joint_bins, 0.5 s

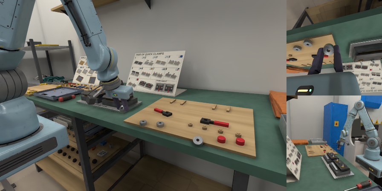R joints 64 25 19 141 41 7 -91, 334 -238 72, 29 -1 -96, 0 100 -1, 27. Torso joints 538. Base. Camera -61 -630 267, 79 55 -28, 56 -83 -6

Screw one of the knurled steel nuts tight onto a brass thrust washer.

42 98 71 129 70 160 160 74 127 128 128 128
